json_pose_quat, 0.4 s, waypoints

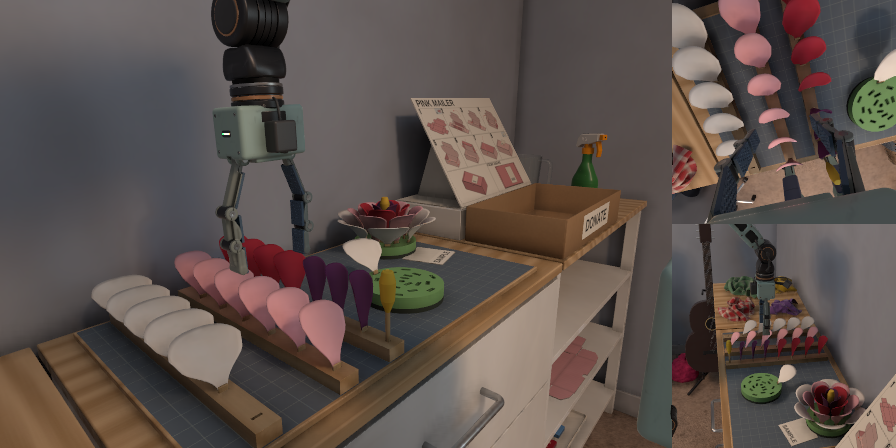R 524 44 939, -1 -1 -100, -1 -100 1, 89. Base. Camera 75 369 1108, 69 -68 -25, -71 -70 -3
{"arm": {"position": [0.524, 0.044, 0.939], "rotation": [0.006, 1.000, -0.003, -0.006], "gripper": 0.089}, "base": [0.000, 0.000, 0.000]}

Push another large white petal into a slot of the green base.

{"arm": {"position": [0.489, 0.173, 0.919], "rotation": [0.000, 1.000, -0.003, -0.004]}}
